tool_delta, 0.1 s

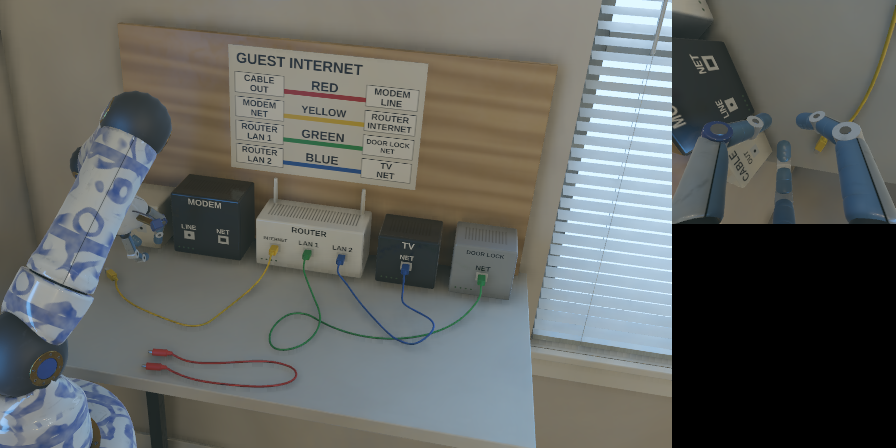R -360 756 1299, 22 89 41, -84 38 -38, 33, tips 0 -25 147, 21 12 147, -21 12 147. Base. Camera 848, 2 47 88, 100 -4 0

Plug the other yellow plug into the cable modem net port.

R480545503466496499501t500499500i501500500m499500500 B500500500
